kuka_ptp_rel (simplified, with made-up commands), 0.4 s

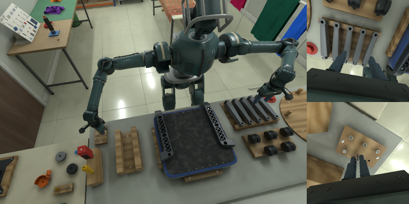R joints 88 94 -111 74 -83 67 -152, 295 -660 55, 0 0 -100, -76 -65 0, 10. L joints 104 76 -96 122 -83 94 -134, 365 326 222, 0 0 -100, 1 -100 0, 60. Torso joints 368. Base. Camera 766 -377 968, -57 8 -82, 18 98 -3

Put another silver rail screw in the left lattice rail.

R: PTP_REL {A1 9.05, A2 4.72, A3 5.74, A4 8.80, A5 -6.81, A6 13.70, A7 5.54}
R: GRIP(7.3)
